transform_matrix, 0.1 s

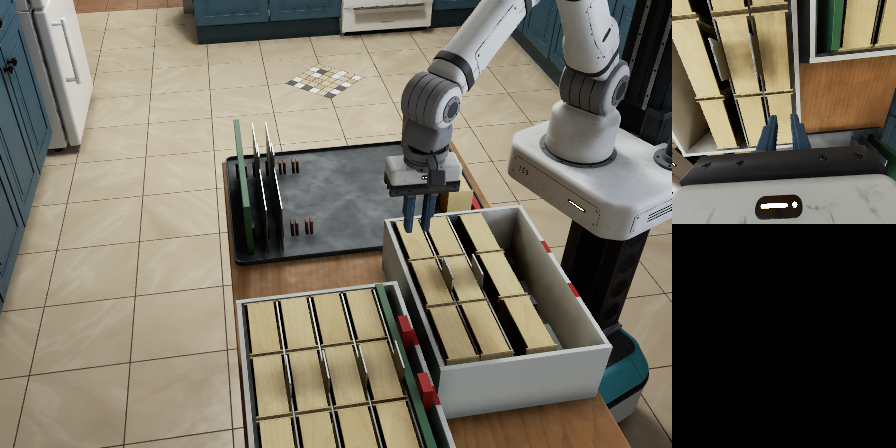R 623 145 170, 2 -1 -100, 93 -38 2, 18. Base. Camera 1212 848 876, -41 -67 -62, -85 53 0
matrix: 0.377 0.926 0.023 0.623 0.926 -0.377 -0.008 0.145 0.002 0.024 -1.000 0.170; gripper: 0.018
base: 0.000 0.000 0.000

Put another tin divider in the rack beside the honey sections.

matrix: 0.378 0.926 0.025 0.633 0.926 -0.377 -0.011 0.092 -0.001 0.027 -1.000 0.169
